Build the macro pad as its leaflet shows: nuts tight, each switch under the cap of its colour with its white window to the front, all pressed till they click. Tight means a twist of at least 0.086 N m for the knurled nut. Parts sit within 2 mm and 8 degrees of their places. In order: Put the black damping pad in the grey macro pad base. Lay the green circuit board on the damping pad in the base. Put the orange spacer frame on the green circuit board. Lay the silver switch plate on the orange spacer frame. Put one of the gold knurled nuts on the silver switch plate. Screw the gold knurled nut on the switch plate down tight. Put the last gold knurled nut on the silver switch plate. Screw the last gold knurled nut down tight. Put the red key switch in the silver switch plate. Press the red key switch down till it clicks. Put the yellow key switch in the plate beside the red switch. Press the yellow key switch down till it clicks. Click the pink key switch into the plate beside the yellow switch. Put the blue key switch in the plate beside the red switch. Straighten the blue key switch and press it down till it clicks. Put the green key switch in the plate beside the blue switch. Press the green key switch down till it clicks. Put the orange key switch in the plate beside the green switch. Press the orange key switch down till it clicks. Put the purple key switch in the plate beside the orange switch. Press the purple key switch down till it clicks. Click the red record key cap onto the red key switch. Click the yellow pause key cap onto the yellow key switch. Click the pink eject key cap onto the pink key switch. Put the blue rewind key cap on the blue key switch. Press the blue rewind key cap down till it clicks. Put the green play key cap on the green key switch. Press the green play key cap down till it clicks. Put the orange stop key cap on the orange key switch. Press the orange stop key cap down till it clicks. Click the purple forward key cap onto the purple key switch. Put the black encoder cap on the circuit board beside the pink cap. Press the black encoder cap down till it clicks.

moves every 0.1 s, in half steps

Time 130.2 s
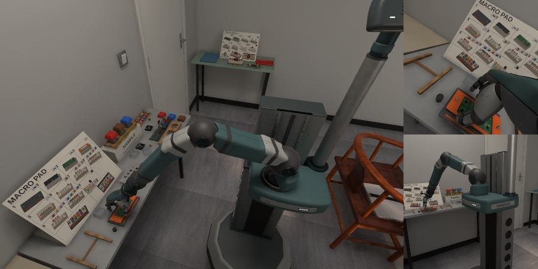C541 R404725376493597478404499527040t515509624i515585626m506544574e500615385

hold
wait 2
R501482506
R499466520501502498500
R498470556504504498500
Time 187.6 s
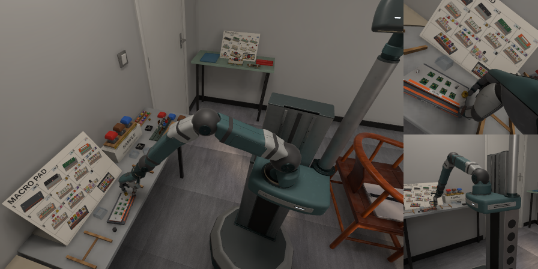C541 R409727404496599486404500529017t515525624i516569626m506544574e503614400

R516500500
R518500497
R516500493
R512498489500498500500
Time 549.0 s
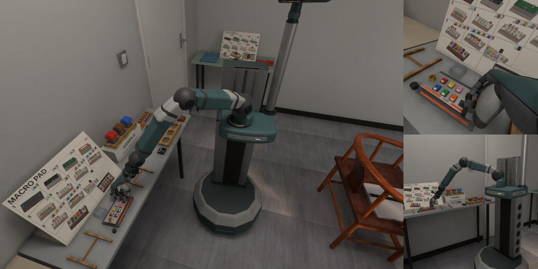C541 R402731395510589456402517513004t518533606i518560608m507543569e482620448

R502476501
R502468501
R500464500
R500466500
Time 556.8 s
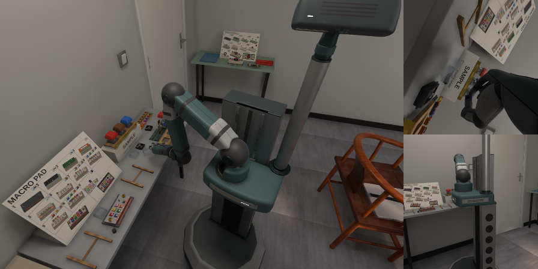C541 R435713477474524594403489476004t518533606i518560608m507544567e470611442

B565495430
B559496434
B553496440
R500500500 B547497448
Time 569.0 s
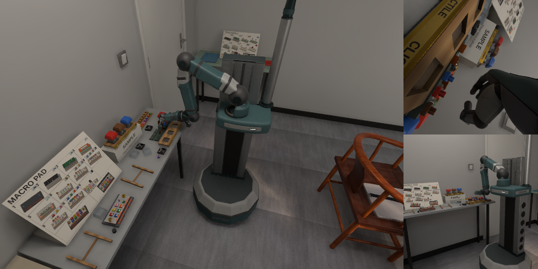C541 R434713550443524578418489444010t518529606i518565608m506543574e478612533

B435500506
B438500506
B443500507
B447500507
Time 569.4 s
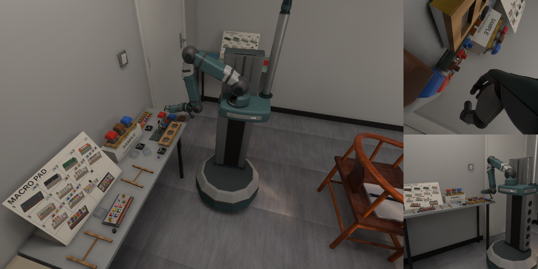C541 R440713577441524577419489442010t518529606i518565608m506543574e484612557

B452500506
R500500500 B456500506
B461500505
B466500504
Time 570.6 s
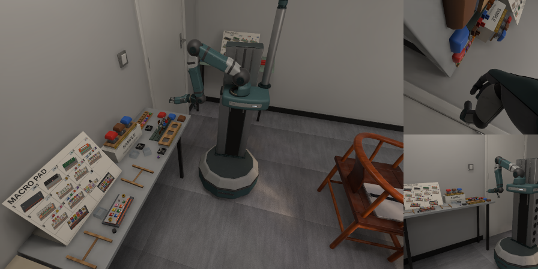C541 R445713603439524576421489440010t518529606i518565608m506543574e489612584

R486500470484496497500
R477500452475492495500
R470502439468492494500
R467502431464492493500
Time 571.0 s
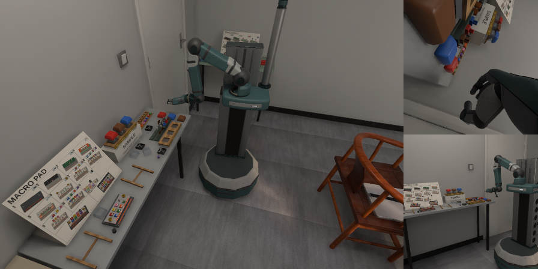C541 R441714596437535570423483439010t518529606i518565608m506543574e490608578

R466502425462492492500
R466502422462492492500
R466504419462494489500
R467502418463494488500
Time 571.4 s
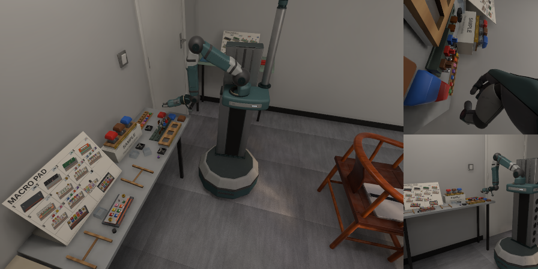C541 R433716578437558552425470441010t518529606i518565608m506543574e492603570

R471502416462496486500
R472502412463496485500
R475504409463496485500
R479504407464498483500
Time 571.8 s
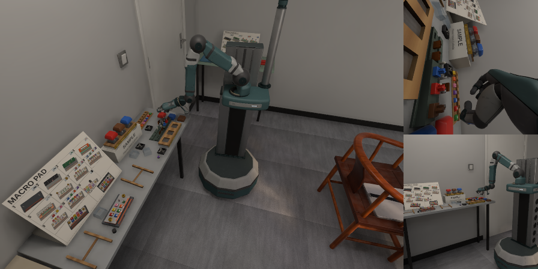C541 R428717563442573535423464447010t518529606i518565608m506543574e494599562

R481504404463498482500
R486504402464500480500
R488504399465500479500
R492504397468502479500
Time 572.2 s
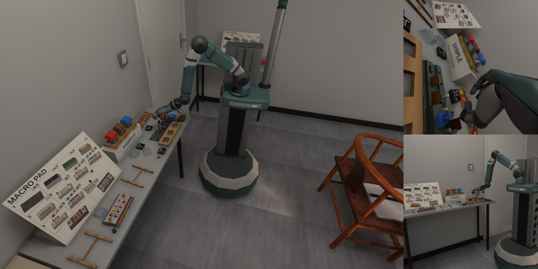C541 R425718543452587515418462457010t518529606i518565608m506543574e497598554

R496506395468502479500
R500506393468504476500
R505506392469504474500
R510506388472506474500
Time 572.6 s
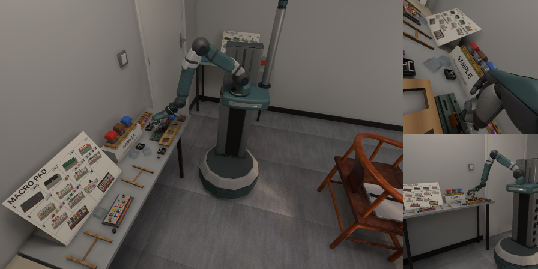C541 R425720518470595493410469468010t518529606i518565608m506543574e498598545

R514506389472506474500
R517506389475508474500
R521506390476508472500
R522506393478508474500
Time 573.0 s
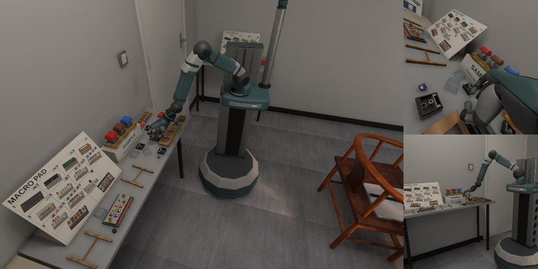C541 R428722498485597478405480476010t518529606i518565608m506543574e500600536

R520504402481508476500
R514504423487506481500
R512502445490506487500
R509502471
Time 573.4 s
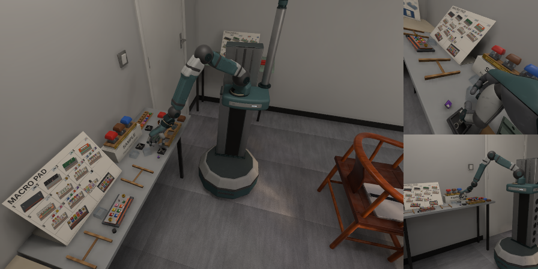C541 R432723479499594467401494484010t518529606i518565608m506543574e502602529

hold
R501500498500500500500
hold
hold
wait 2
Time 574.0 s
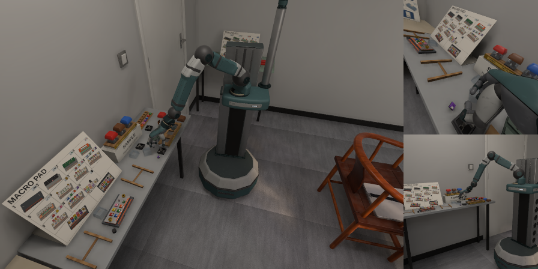C541 R432723477500594466401494485010t518529606i518565608m506543574e502603529

R502514491497502500500t500502499i500498499m500500499
R504530483493504499500t500504498i500496498m500500497
R506544477491506498500t500501500i500499500m500500499
R506546474488506498500m500500501
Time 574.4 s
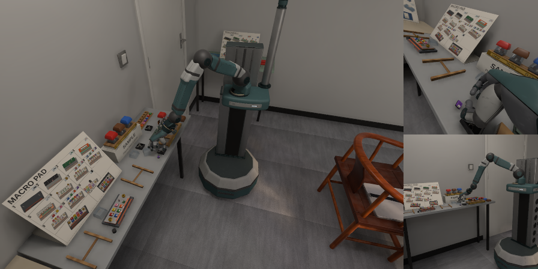C541 R433728474500593463401495487006t518532605i518562607m506543572e500607526

R505544478490504499500
R504538485
R502528491
R502518494
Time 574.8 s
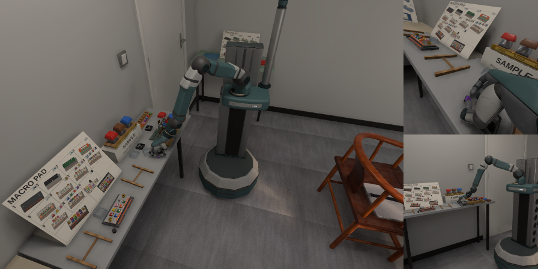C541 R434736471500591459401495489008t518531606i518564608m506543574e498614523

R500508497
hold
hold
R500500500
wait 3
Rt500505500i500495500
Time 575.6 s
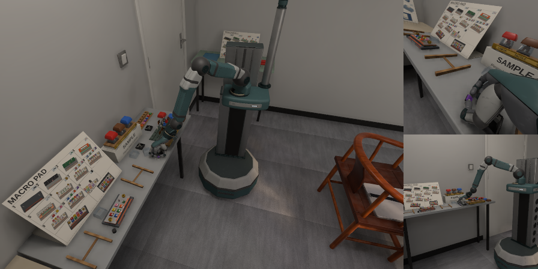C541 R434737470500591459401495489008t518531606i518564608m506543574e498615522

hold
Ri501495500
Rt500501500
Rt500500498i500497498m500500499
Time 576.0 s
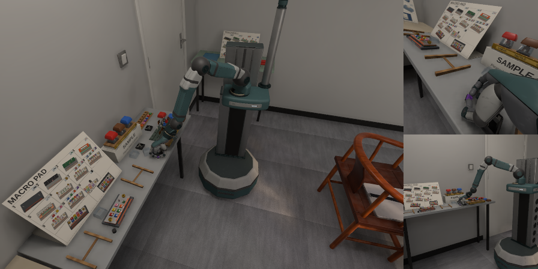C541 R434737470500591459401495489003t517534607i518560608m506543574e498615522

Rt501504497i501494497m500500497
Rt501507496i501492496
Ri501493496m500500497
R500492500t501509495i502492496m500500497
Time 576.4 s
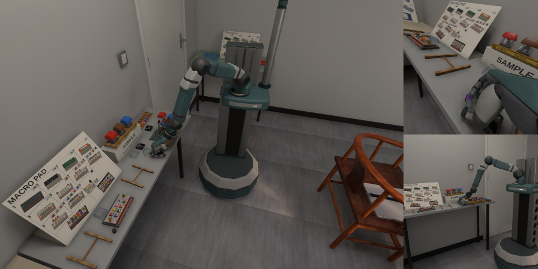C541 R434737470500591459401495489003t518533607i518559608m507543571e498615522

R500480500t501510495m500500497
R500468500m500500497
R500462500m500500497
R500468500
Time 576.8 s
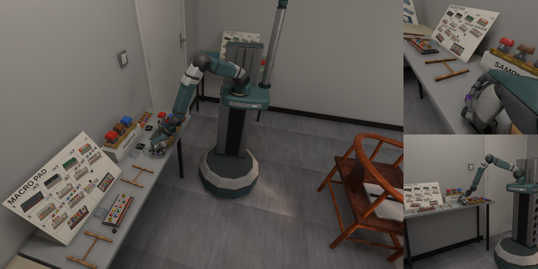C541 R434731470500591458401495489003t518533606i519559608m507543567e500611524

Rm500500497
R501496498
hold
Rm500501498
hold
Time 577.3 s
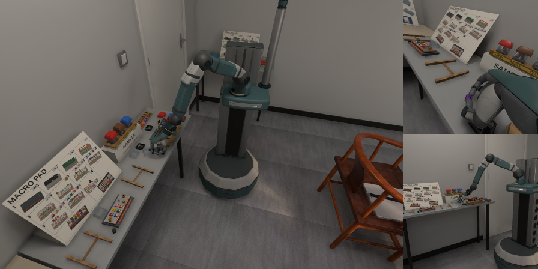C541 R434729470500591459401495489003t518533607i519559608m507544564e500609524

hold
R500480500
R500458500
R500434500
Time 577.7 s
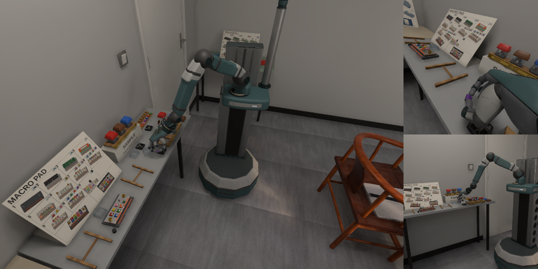C541 R434724470500591458401495489003t518533607i519559608m507544563e502606525

R500422500
R500410500
R500408500
R500412500
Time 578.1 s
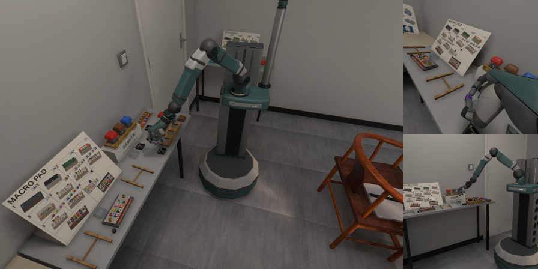C541 R434705470500591458401494489003t518533607i519559608m507544563e509595530

R501418498
R501434498
R501452498
R498476499
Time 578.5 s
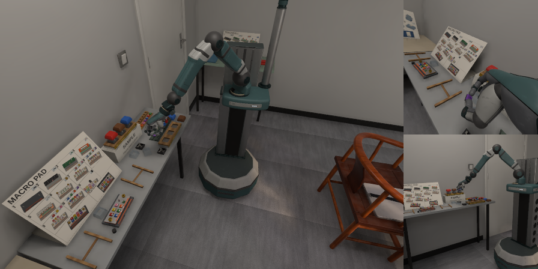C541 R434694470500591458401495489003t518533607i519559608m507544563e515587534

R498492499
hold
hold
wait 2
B504500500
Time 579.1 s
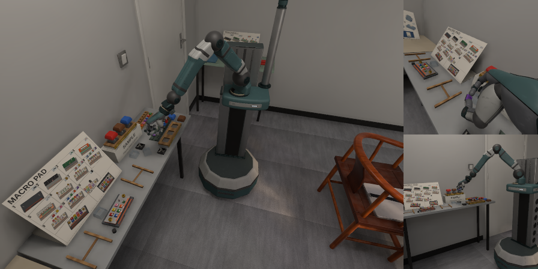C541 R434693470500591459401495489003t518533607i519559608m507544563e515587534

B510500500
B517500499
B523500499
B528500499
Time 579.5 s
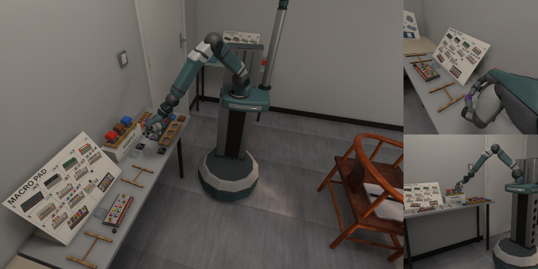C541 R433693463500591458401495489003t518533607i519559608m507544563e514587528

B533500500
B538500500
B544500499
B549500499
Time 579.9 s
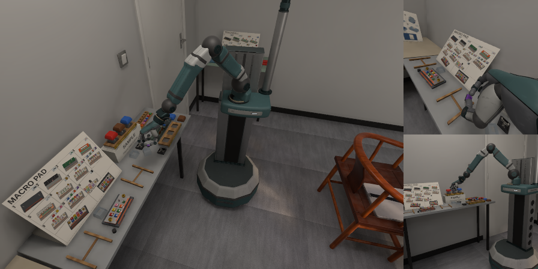C541 R430693447500591458401495489003t518533607i519559608m507544563e511587513

B553500499
B557500499
B560500499
B564500499
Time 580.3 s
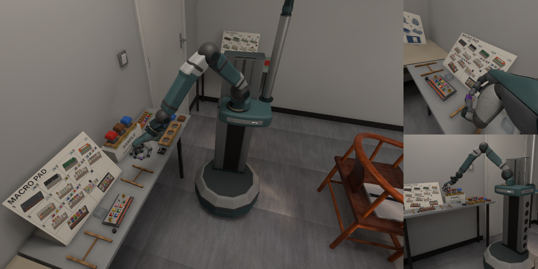C541 R426693427500591458401495489003t518533607i519559608m507544563e507587490

B567500499
B571500499
B573500499
B574500499
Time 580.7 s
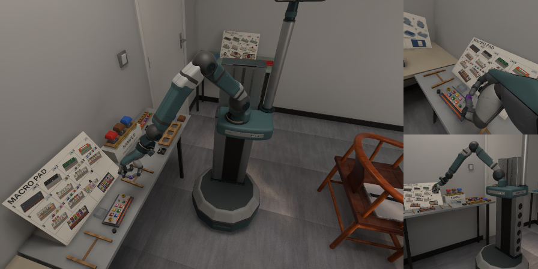C541 R420693399500591459401495489003t518533607i519559608m507544563e502587462

B576500499
Rt502509495m500501500 B577500499
B578500499
B578500499
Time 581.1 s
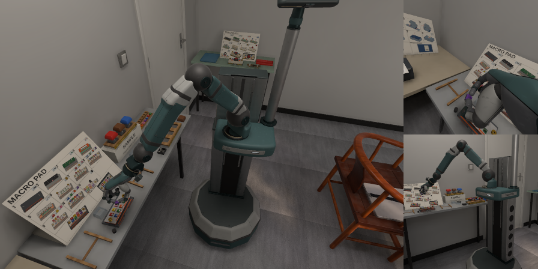C541 R415693368499591459401495490003t519533606i519559608m507545563e496587431

B579500499
B578500499
B577500499
B575500499
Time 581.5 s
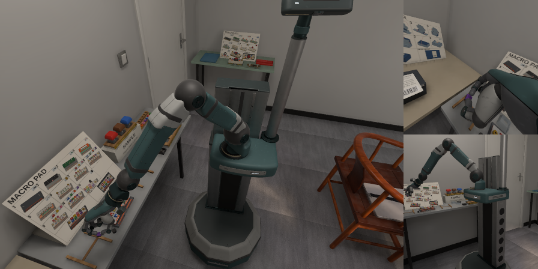C541 R408693333499591459401495490004t519533606i519559608m507545563e490587399

B573500499
B571500499
B568500499
B565500499
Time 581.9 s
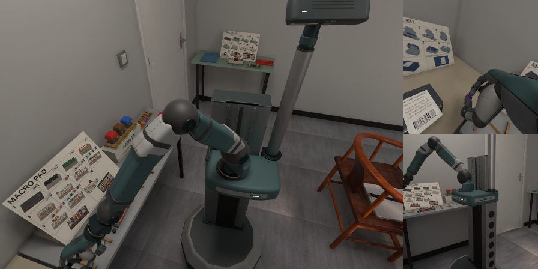C541 R402693304499591459401495490004t519533606i519559608m507545563e485587370

B561500499
B558500499
B553500499
B549500499
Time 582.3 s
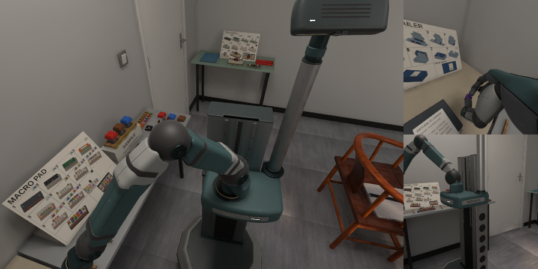C541 R397693282499591459401495491004t519533606i519559608m507545563e480587346

B544500499
B540500499
B534500499
B529500500
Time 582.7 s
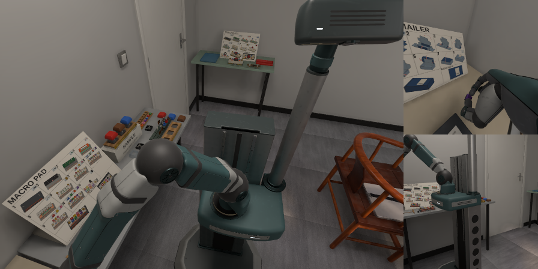C541 R394693266499591459401495491004t519533606i519559608m507545563e477587330

B524500500
B518500500
B512500500
B506500500
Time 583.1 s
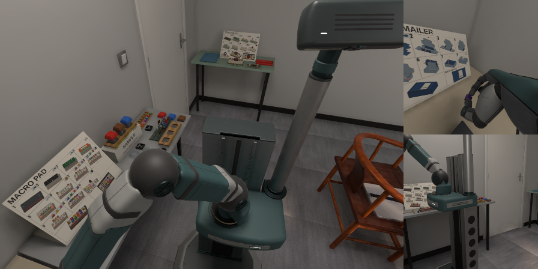C541 R393693260499591459401495491004t519533606i519559608m507545563e475587322

hold
hold
R499500504
R496504520502502501500
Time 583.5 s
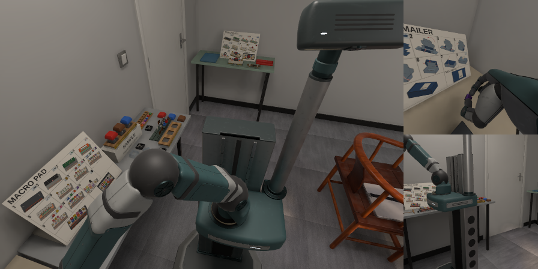C541 R393693260499591459401495491004t519533606i519559608m507545563e475587322

R491510542503502503500
R485514568505504507500
R479518587506506508500
R478520599509508508500
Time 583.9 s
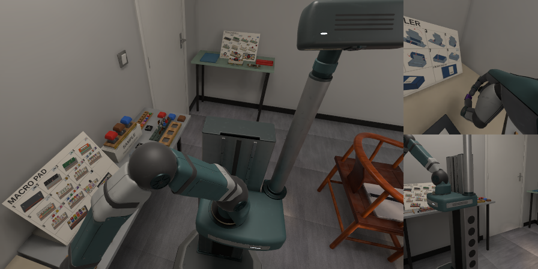C541 R390696272494592462401491494004t519533606i519559608m507545563e474586326

R475522604509508508500
R477522609510510506500
R480524608510510506500
R484524609510510506500
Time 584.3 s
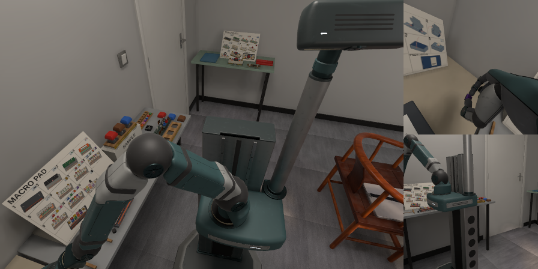C541 R385700294487594469401487499004t519533606i519559608m507545563e471586333

R487524609512510507500
R491522610512510507500
R496524611513510506500
R500524612513510506500
